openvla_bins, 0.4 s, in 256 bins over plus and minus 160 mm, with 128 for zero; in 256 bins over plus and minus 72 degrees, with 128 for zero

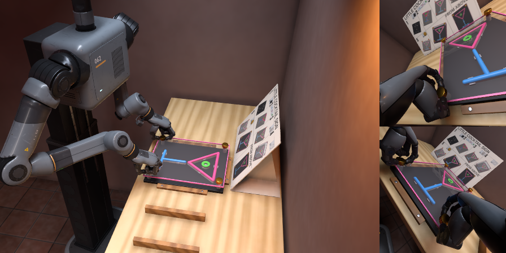R -163 185 1385, -2 79 61, 98 -9 16, 8, tips 16 29 106, 25 63 108, 6 44 72, -13 40 64. L -122 57 1561, -2 80 59, -98 11 -18, 10, tips 18 -28 107, 26 -65 108, 6 -44 74, -13 -40 65. Base. Camera 1006, 1 -81 -59

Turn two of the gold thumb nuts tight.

128 127 128 127 197 178 0 128 128 128 128 128 129 128 128 124 128 128 124 131 129 128 127 197 177 0 129 123 126 128 132 126 128 128 126 128 128 126 128 128 128
